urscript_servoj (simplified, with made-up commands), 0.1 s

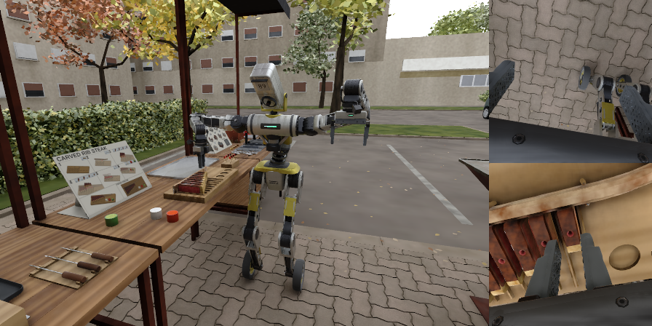R joints 32 94 -35 131 -90 85 125, 294 -358 113, 0 0 -100, -100 -6 0, 22. L joints 120 58 -97 71 -81 113 -166, 464 419 323, 0 0 -100, 0 -100 0, 110. Torso joints 396. Base. Camera 1593 404 518, -90 -35 -26, -35 94 -1
right: servoj([0.5502, 1.6463, -0.6143, 2.2855, -1.5635, 1.4873, 2.1795])
right: rq_move(204)
left: servoj([2.0963, 1.0072, -1.6881, 1.2342, -1.4100, 1.9715, -2.8967])
left: rq_move(0)
set_torso([0.396])
set_base([0.000, 0.000, 0.0000])

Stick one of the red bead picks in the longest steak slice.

right: servoj([0.5498, 1.6303, -0.6105, 2.2768, -1.5694, 1.5007, 2.1800])
left: servoj([2.0908, 0.9989, -1.6903, 1.2201, -1.4113, 1.9683, -2.9034])
set_base([0.012, 0.000, 0.0047])
